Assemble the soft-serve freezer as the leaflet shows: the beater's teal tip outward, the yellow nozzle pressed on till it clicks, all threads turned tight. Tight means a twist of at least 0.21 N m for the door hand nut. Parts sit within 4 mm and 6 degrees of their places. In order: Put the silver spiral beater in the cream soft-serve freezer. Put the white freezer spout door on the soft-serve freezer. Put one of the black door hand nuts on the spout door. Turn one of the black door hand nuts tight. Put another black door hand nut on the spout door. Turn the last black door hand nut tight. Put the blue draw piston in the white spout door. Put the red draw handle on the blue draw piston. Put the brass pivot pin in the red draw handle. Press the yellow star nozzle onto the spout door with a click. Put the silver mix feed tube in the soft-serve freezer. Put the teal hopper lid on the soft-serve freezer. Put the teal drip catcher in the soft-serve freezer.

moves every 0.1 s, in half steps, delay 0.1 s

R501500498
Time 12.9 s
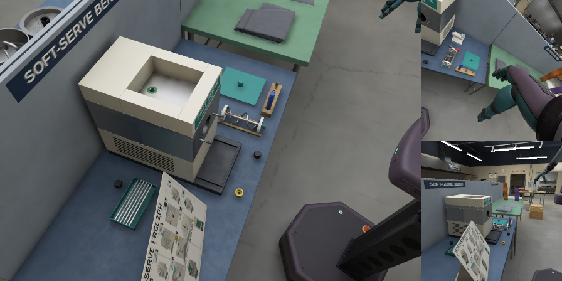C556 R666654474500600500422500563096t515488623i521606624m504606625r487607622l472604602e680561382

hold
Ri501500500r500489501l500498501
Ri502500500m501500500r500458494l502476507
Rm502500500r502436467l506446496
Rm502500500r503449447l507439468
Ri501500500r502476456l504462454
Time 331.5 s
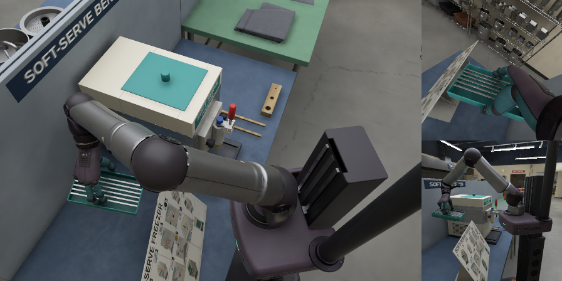C556 R441706348524597499481503402079t515503625i524598625m506595626r490543556l478542551e488622320

hold
hold
hold
B495500498
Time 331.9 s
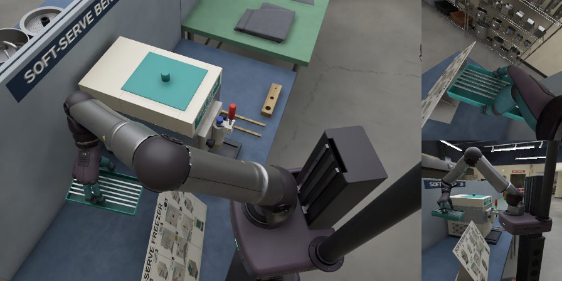C556 R440705348524597499479504402079t515503625i524598625m506595626r490543556l478542551e489622320

B488501496
B479503493
B470504490
B462505487
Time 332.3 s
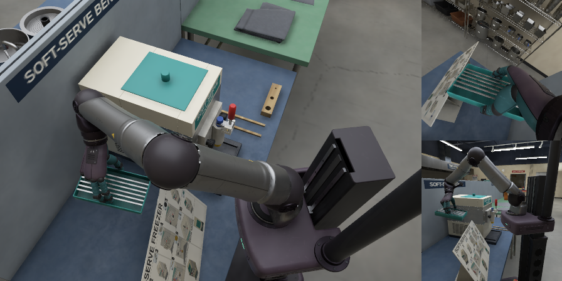C556 R447705350524597498477504403079t515503625i524598625m506595626r490543556l478542551e494622321

B455505485
B449506482
B444507480
B439508479
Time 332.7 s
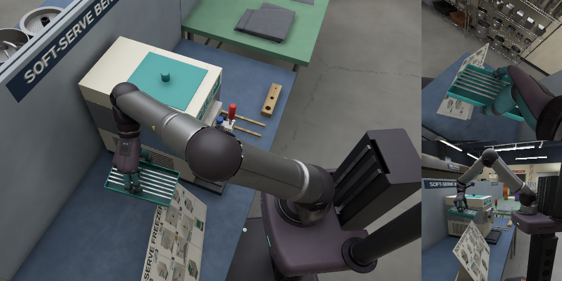C556 R468705357524597497472504404079t515503625i524598625m506595626r490543556l478542551e512622325

B435509478
B433509477
B432509476
B431509476
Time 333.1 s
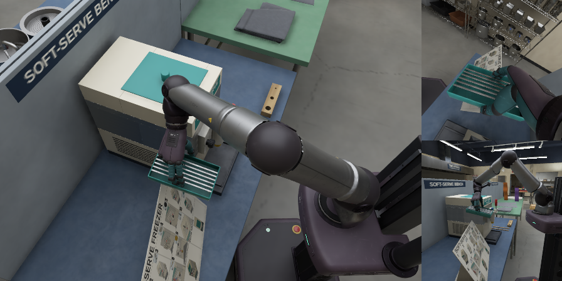C556 R499705363524597495466504406079t515503625i524598625m506595626r490543556l478542551e539622329

B432509476
B433509477
B436509478
B441508479
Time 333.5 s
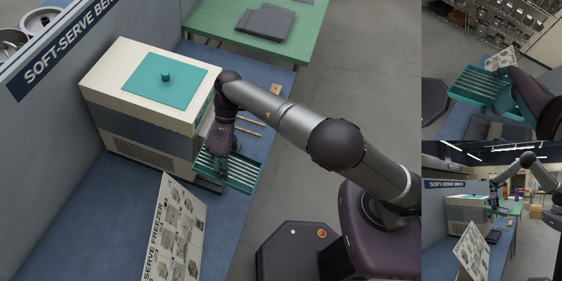C556 R531705369523597494459504409079t515503625i524598625m506595626r490543556l478542551e569622332

B446507481
B451506483
B458505485
B466504488
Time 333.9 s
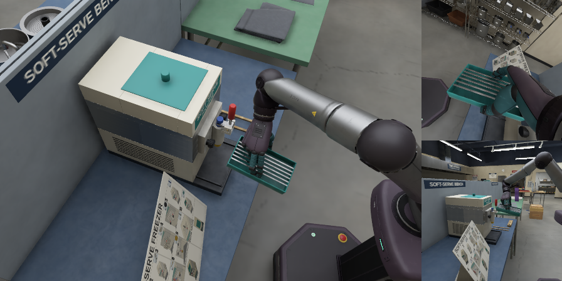C556 R556705371523597492454504411079t515503625i524598625m506595626r490543556l478542551e593622332

B474503491
B482502494
B490501497
hold
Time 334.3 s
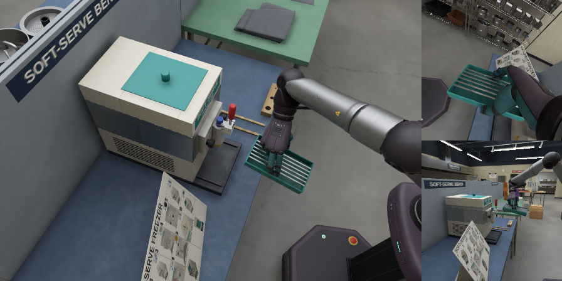C556 R567705372523597492452504412079t515503625i524598625m506595626r490543556l478542551e605622332

hold
R502498501
hold
hold
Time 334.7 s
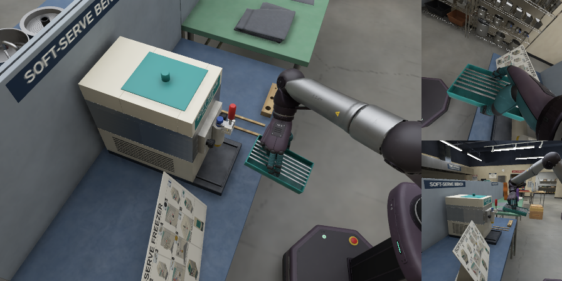C556 R567705372523597492452504412079t515503625i524598625m506595626r490543556l478542551e606622332

R492536525497520501500
R481574551493542501500
R475606572490558502500
R474614579489562504500
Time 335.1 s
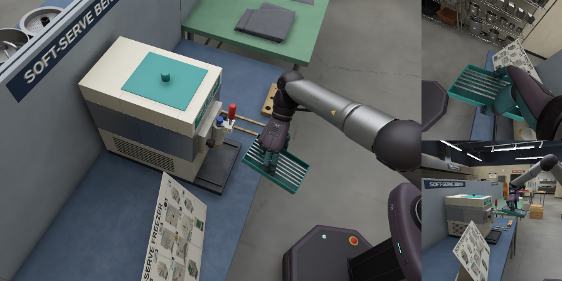C556 R565712376521597487441502420079t515503625i524598625m506595626r490543556l478542551e604625334

R476616578489564504500
R476618578490566506500
R478618579490566506500
R481620578490564506500
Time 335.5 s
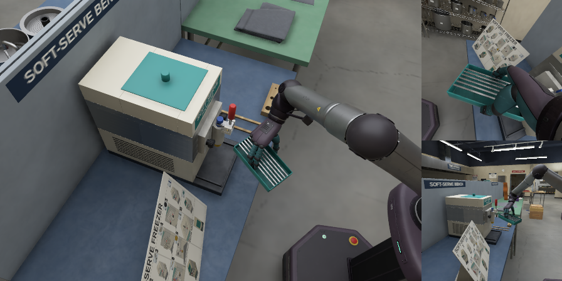C556 R560732388513596474416497446078t515503625i524598625m506595626r490543556l478542551e598637347

R487622579487562507500
R492624579486560511500
R493624580487558513500
R492622577487558512500
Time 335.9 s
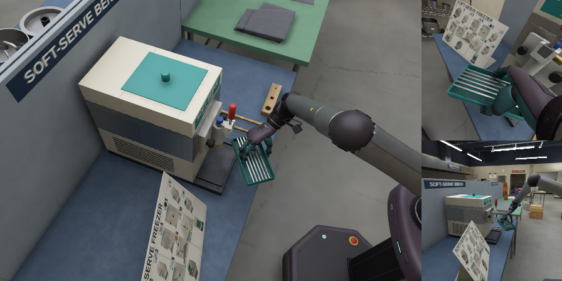C556 R557752401498594465403490479078t515503625i524598625m506595626r490543556l478542551e596650360

R479612568488558510500
R459598555490556506500
R425572538491556500500
R397550522493554496500
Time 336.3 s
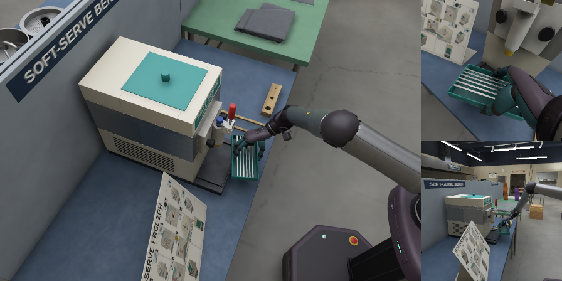C556 R552770412482591461402486511078t515503625i524598625m506595626r490543556l478542551e597664372

R385530509495548493500
R394518502497540492500
R427506499500528496500
hold
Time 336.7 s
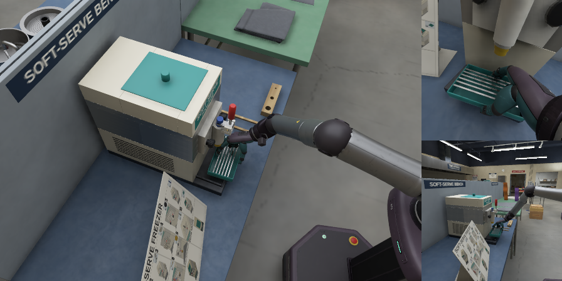C556 R534776414477590463407491537078t515503625i523598625m506595626r490543556l478542551e595671369

hold
hold
hold
hold
Rt500524498i499487502m501489499
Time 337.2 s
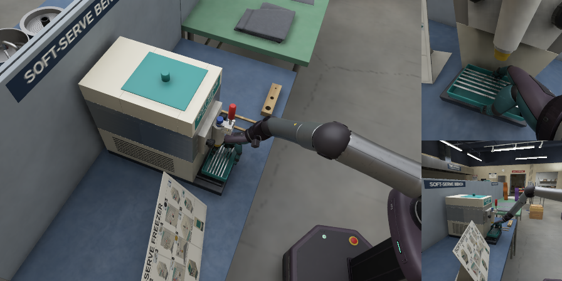C556 R531777414475590465409491541078t515503625i523598625m506595626r490543556l478542551e593671367

hold
R499496497
hold
hold
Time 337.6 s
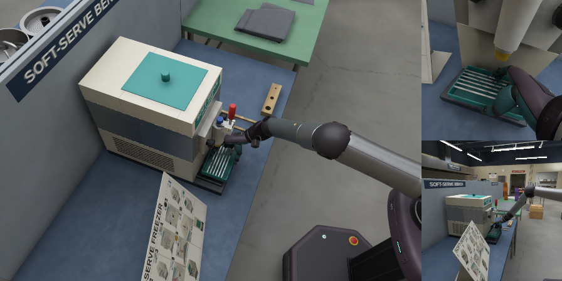C556 R531777414475590465409491541078t513503624i524598626m507595625r490543556l478542551e593671367

R500498500t503524499
R496500500497500501500
R493502501496500500500
R490504502493500501500
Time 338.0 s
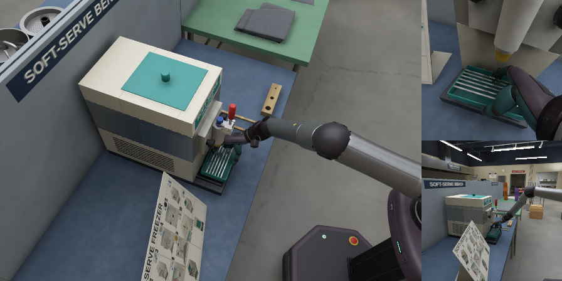C556 R530777414475590464409491541078t514503624i524598626m507595625r490543556l478542551e593671367

R490502502
R490502502495502502500
R490502502496502500500
R490504502496502500500
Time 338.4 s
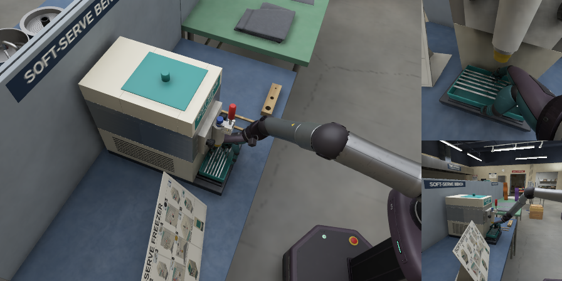C556 R528778414475589461409492541078t514503624i524598626m507595625r490543556l478542551e594674368

R492504503496502500500
R495506502
R497508501t504524499m499490500
R502508501
